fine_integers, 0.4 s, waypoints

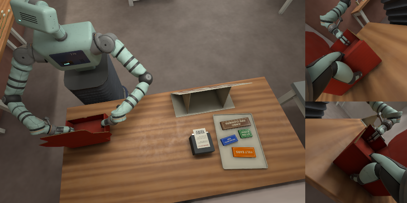R 456 -129 19, 1 4 -100, 8 100 4, 4, tips 12 35 104, 19 50 104, 3 52 104. L 459 129 42, -3 -5 -100, -5 100 -5, 4, tips 14 -36 102, 18 -52 105, 4 -53 105. Base. Camera 821 407 1053, -43 3 -90, 16 99 -4
45591,-12909,1936,1217,31284,683,372,1192,3491,10364,1852,5020,10371,318,5226,10364,45859,12908,4237,739,-31084,817,363,1388,-3645,10175,1817,-5221,10459,350,-5314,10466,0,0,0

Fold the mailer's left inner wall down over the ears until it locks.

45548,-12830,1211,1216,31325,631,0,1661,6191,8891,1714,3607,9782,341,4711,10182,45949,13238,2056,753,-31074,780,0,1570,-5685,9059,1720,-3790,9914,351,-4195,10061,0,1,2
